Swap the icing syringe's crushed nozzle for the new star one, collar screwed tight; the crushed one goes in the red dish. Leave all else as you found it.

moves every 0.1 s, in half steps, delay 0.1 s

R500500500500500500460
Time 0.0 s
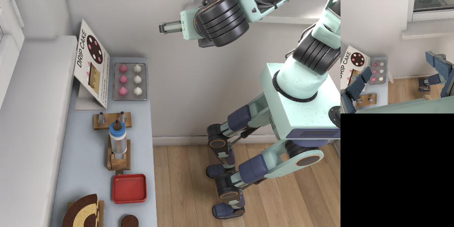C554 R525609405495561579597484518138e601534387

R494502494497508510460
R485508485491520525460
R477512474486534540460
R470516466481546553460
R465518463478554558463
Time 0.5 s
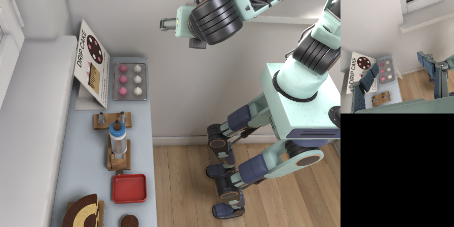C554 R521611400496567574599512495092e598536384

R463520462478558558500
R463520462477560556500
R464518461477560556500
R464518461478564554500
R464518461478566550500
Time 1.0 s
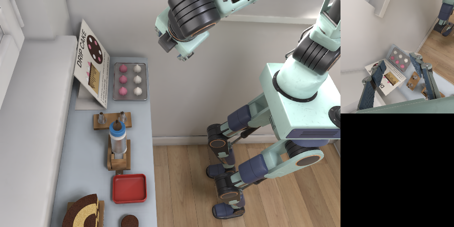C554 R512616390496578562568548444070e593538380

R463520462479568548500
R465520463478568545500
R466518462479570543500
R465518463478572541500
R463520462479574539500
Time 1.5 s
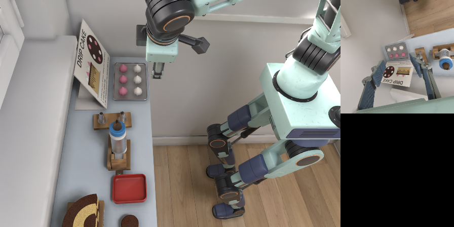C554 R501622378498589546488545412070e585544373

R465520463479574534500
R463520462479576532500
R465520463480576530500e478522477
R465522463480578528500
R465522459480578525500
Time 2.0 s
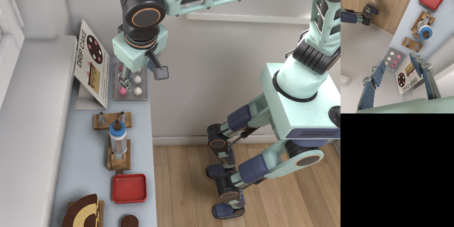C554 R491627368499596530422518440070e577550367

R465522463480580521500
R466522466481582519500
R467524464480580516500
R466526462479582514500
R468530467481582510500
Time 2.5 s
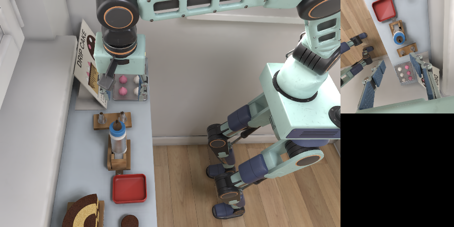C554 R482633358500599512401498510070e569558364

R471534469481582506500
R478534477484566505500
R489534487489544503500
R497524496495522502500
R498510499497508501500
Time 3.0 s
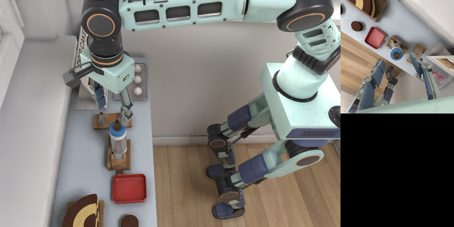C554 R478641353500600500418500557070e564562363

hold
hold
R503504499
R506524501
R509544505
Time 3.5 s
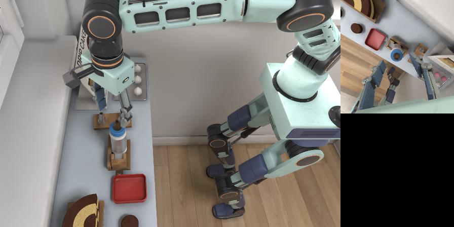C554 R478644353500600500419500559070e564563363

R509560505
R507564504500500500484
R504556502
R502542501
R502522501
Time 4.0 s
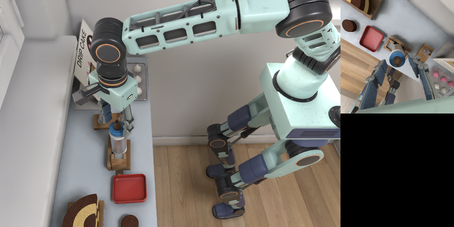C554 R479659354500600500419500559054e563565361

hold
hold
R500498500500498500460
R500500500500498500460
R500500500500500500460
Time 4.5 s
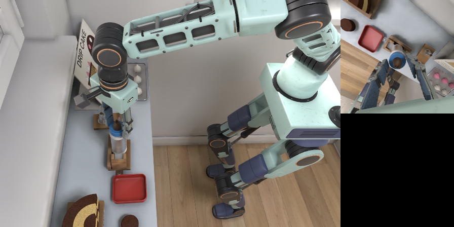C554 R479660354500600500418500558043e563565361

R500500500500502500490
R500500500500500500490
R500500500500500500490
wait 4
R500500500500476500500
R500500500500450500500
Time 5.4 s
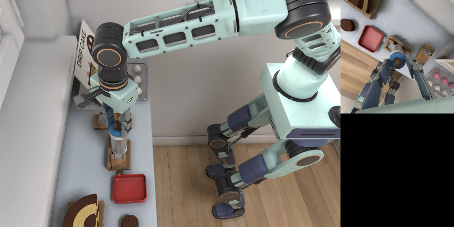C554 R479660354500600500418500557043e563565361

R500500500501424498500
R500500500501402498500
R500500500499392497500e494494520
R500500500499390497500
R503502499499390497500
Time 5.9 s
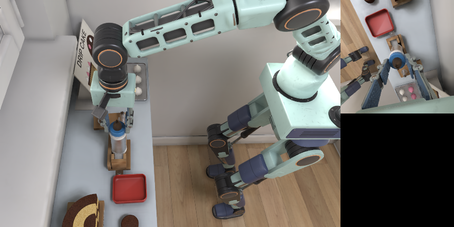C554 R479659354500600500402500478043e562563366

R503502499499390497500
R502502501499390497500
R502502501499392497500
R502502501502390496500
R502502501502390496500
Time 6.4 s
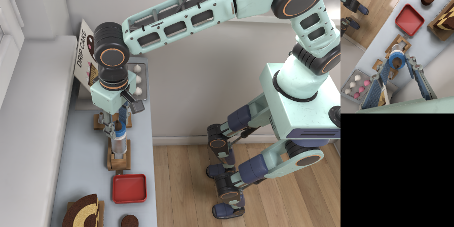C554 R479659354499600499469499405043e560560373

R502502501501392498500
R502502501501392498500
R500502500501390498500
R500502500499390497500
R500502500499392497500
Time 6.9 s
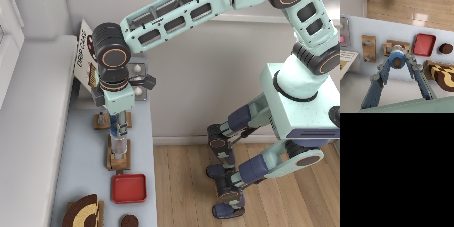C554 R479659354500600500565500424043e558560380

R500502500499392497500
R502502501499390497500
R502502501499390497500
R502502501499390497500e491504520
R502502501499390497500
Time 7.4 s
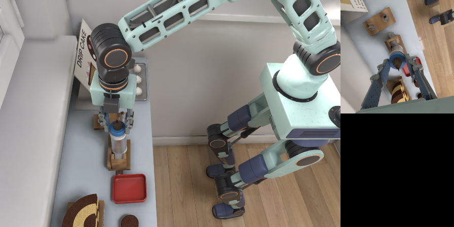C554 R479659354499600501599501516043e556560386

R502502501499392497500
R502502501499394497500
R500502500500412496500
R501504498501438498510
R501504498501468498509
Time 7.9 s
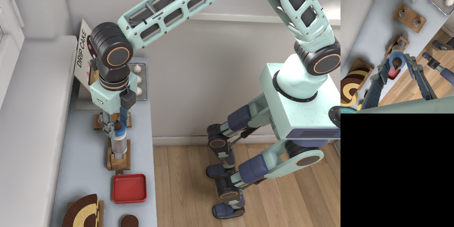C554 R479659354499600500548501588043e554561392

R500500500
R497498501500498500500
hold
hold
R500500500500524500500
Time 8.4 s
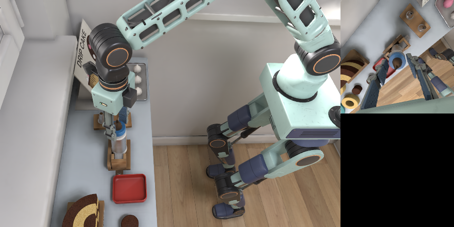C554 R479659354500600500539500592052e553562392

R500500500500550500500
R500500500500578500500
R500498500500598500500
R500498500502606501500
R500498500502608501500
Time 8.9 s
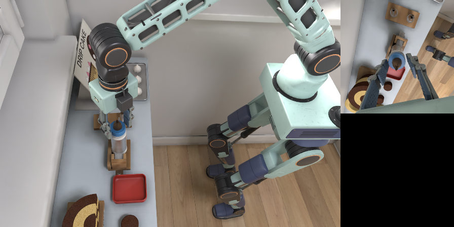C554 R479659354500600500587500550052e555561388

R500500500500610500500
R500500500499610502500
R500500500502608501500
R500500500502608501500
R500500500500610500500
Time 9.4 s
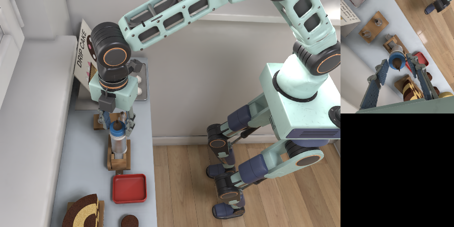C554 R479659354500600500592500461052e557560383

R500500500500608500500
R500500500502608501500
R500500500502608501500e512502468
R500498500499610502500
R500500500499610502500
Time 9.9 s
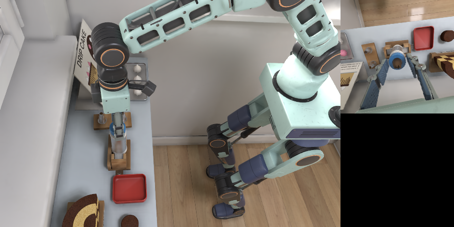C554 R479659354500600500515500401052e559561376

R499500502502610501500
R500500500502608501500
R500498500500610500500
R500498500499608502500
R500500500501610503500
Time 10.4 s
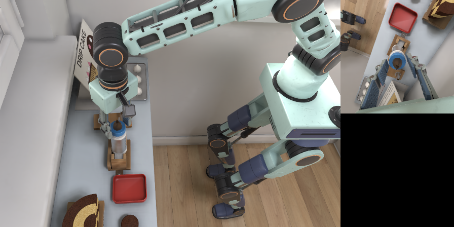C554 R479659354500600500423500436052e561562369

R500500500502610501500
R500500500500610500500
R499500502499604502500
R500500500499586502500
R500500500500562500500
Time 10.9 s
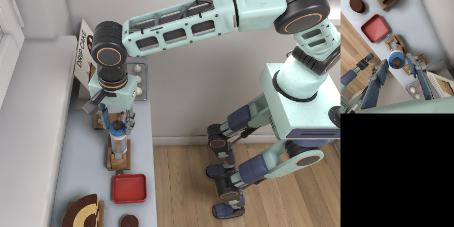C554 R479659354500600500408500539052e563564362

R500500500500532500500
R500500500500512500500
R500498500500502500500
R500500500500498500460
R500500500500498500460
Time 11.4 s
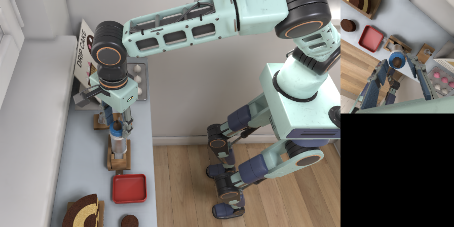C554 R479659354500600500419500559052e563565361

R500500500500500500460
R500500500500500500490
R500500500500496500490
R500500500500478500490
R500500500500452500500
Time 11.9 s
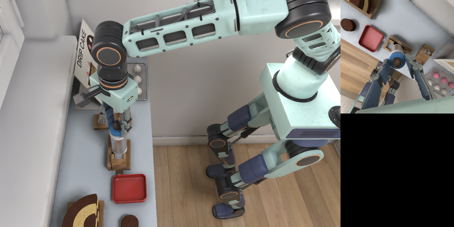C554 R479659354500600500418500557043e563565361

R500500500501424498500
R500500500501402498500
R500500500499394497500e494494520
R502500501499390497500
R502500501499390497500
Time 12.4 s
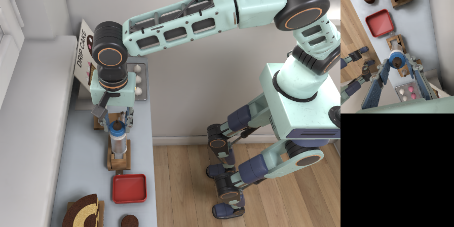C554 R479659354499600500402499478043e562562366

R503500499499390497500
R502502501499390497500
R502502501501390498500
R502502501502390496500
R502502501502390496500
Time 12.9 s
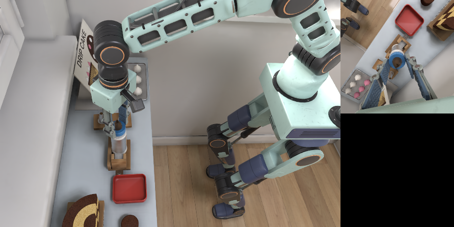C554 R479658354499600499468499405043e560560374

R500502500501390498500
R500502500501392498500
R500502500501390498500
R500502500501390498500
R500502500498390499500
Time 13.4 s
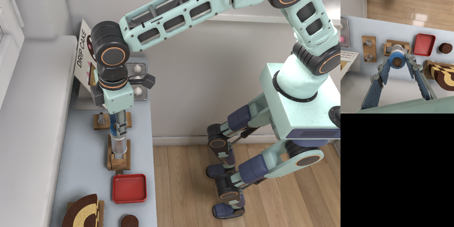C554 R479658354500600500565500424043e558560380

R499502502498390499500
R499502502499390497500e492502519
R500502500501390498500
R500502500501390498500
R500502500499390497500
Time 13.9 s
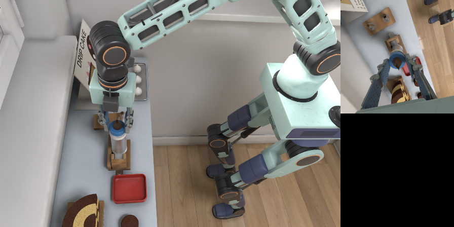C554 R479658354499600500599501516043e556560386

R500502500499390497500
R502502501499396497500
R502502501499414497500
R500502500501438498510
R500502500501466498509
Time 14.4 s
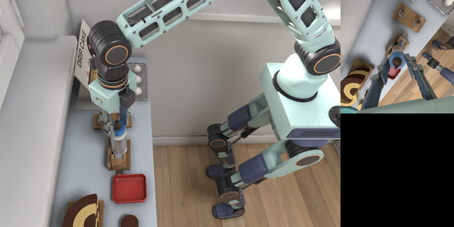C554 R479658354500600500548501588043e553561392

R501502498500488500500
R500500500
hold
hold
hold
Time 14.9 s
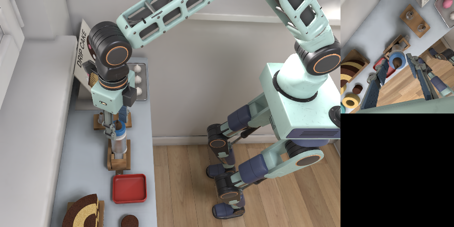C554 R479658354500600500539500592052e553561392

R500500500500524500500
R500500500500550500500
R500500500500578500500
R500500500500596500500
R500498500502606501500
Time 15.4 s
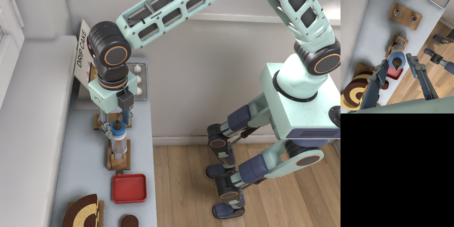C554 R479658354500600500575500567052e554561390

R500498500502610501500
R500500500502610501500
R500500500500608500500
R498500499499608502500
R500500500501610503500
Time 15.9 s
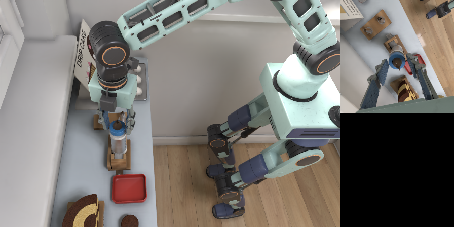C554 R479658354500600499592500462052e557560383

R500500500502610501500
R500500500500610500500
R499500502500610500500
R499500502502608501500
R500500500502608501500
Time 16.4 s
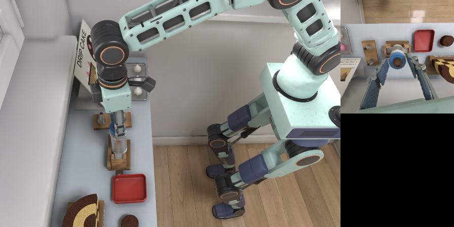C554 R479658354500600500524500403052e559560378

R501500498499608502500e512504470
R500500500499610502500
R500500500500610500500
R499500502502608501500
R500500500502610501500
